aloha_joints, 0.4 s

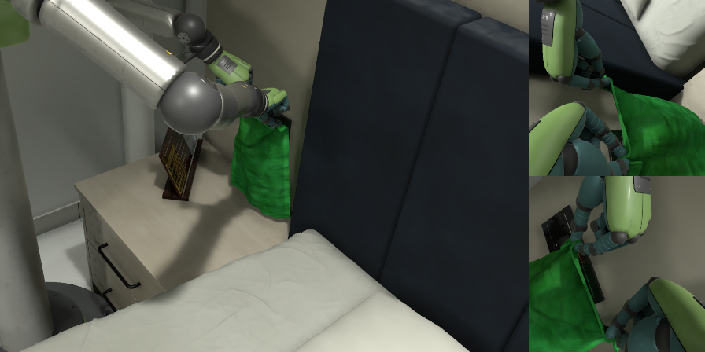R joints 40 59 -75 94 -4 -18 52, 582 -299 795, 45 -12 -89, 75 59 30, 0, tips 5 49 120, 18 45 122, 7 45 63, -10 43 56, -22 42 51. L joints 48 -1 -72 65 29 -44 -19, 582 -168 794, 44 10 -89, -22 98 0, 0, tips 14 -38 124, 17 -53 124, 7 -45 63, -10 -43 56, -22 -42 51. Camera -282 -1161 1577, 56 56 -61, 76 -65 9
[0.830, -0.025, -1.251, 1.131, 0.513, -0.760, -0.333, 0.00, 0.014, -0.038, 0.124, 0.017, -0.053, 0.124, 0.007, -0.045, 0.063, -0.010, -0.043, 0.056, -0.022, -0.042, 0.051, 0.705, 1.029, -1.307, 1.635, -0.072, -0.323, 0.899, 0.00, 0.005, 0.049, 0.120, 0.018, 0.045, 0.122, 0.007, 0.045, 0.063, -0.010, 0.043, 0.056, -0.022, 0.042, 0.051]

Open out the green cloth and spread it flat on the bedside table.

[0.770, 0.004, -1.263, 1.147, 0.460, -0.719, -0.315, 0.00, 0.018, -0.059, 0.115, 0.020, -0.035, 0.116, 0.007, -0.045, 0.063, -0.010, -0.044, 0.056, -0.022, -0.042, 0.050, 0.575, 0.983, -1.215, 1.614, -0.195, -0.325, 0.943, 0.00, 0.017, 0.060, 0.115, 0.020, 0.035, 0.116, 0.007, 0.045, 0.063, -0.010, 0.043, 0.056, -0.021, 0.042, 0.051]
